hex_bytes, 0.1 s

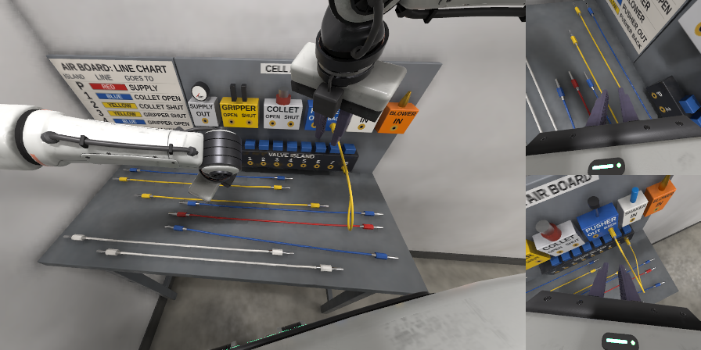R 135 215 314, 22 88 41, 80 8 -60, 24. L -152 393 337, -34 81 47, 41 -32 85, 24. Base. Head -13 47. Camera 484, 0 73 68, 100 0 0

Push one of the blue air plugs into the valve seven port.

7D580E7E77DB816852CFD8517A284A8C184A7C7CF0800800800800800
